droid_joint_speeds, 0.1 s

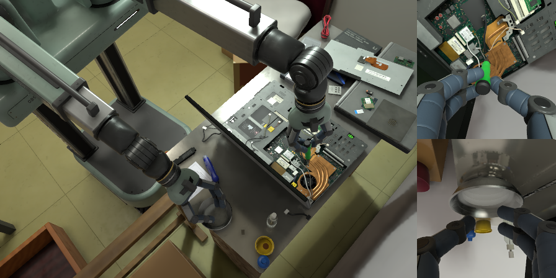R joints -3 70 70 9 -25 -102, 681 -124 45, 70 10 -71, -15 99 -1, 26, tips 0 -22 146, 12 21 146, -12 21 147. L joints -3 89 271 0 -78 -133, 787 131 139, 19 -1 -98, 71 70 13, 6, tips 0 11 145, 12 -11 146, -12 -13 146. Torso joints 636. Camera 864 -259 828, -36 32 -87, 78 62 -10

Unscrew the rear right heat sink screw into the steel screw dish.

[0.00, 0.00, 0.000, 0.00, 0.00, 0.00, 0.79, 0.000, 0.000, 0.000, 0.000, 0.000, 0.000, 0.000, 0.000, 0.000, 0.02, 0.00, 0.005, -0.01, 0.00, 2.16, 1.00, 0.000, 0.000, 0.000, 0.000, 0.000, 0.000, 0.000, 0.000, 0.000, 0.000]
